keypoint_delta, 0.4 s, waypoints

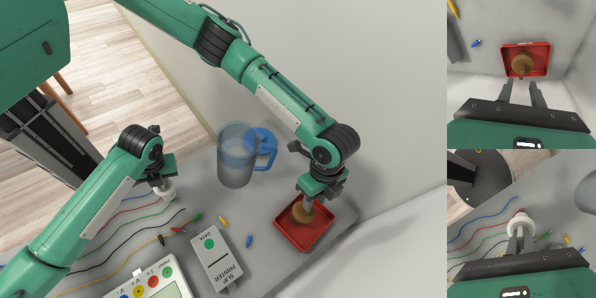R -170 606 266, 1 100 1, 98 -1 22, 10. L 250 563 196, 11 97 -22, 89 0 45, 36. Base. Camera 1507, 1 84 54, 100 -2 0

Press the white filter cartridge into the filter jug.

R500500500510500502490500498 L499500501501501501501501501 B500500500
